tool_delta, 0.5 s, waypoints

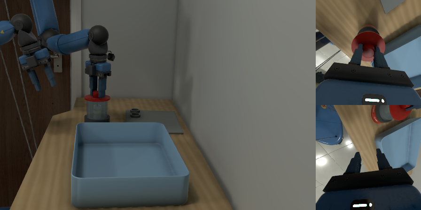R -386 338 1441, 34 94 1, 94 -34 -3, 46. L -214 386 1549, 0 100 1, 78 1 -62, 35. Base. Camera 561, 1 26 96, 100 -5 0

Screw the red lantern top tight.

R500500500 L499500502499501626488 B500500500
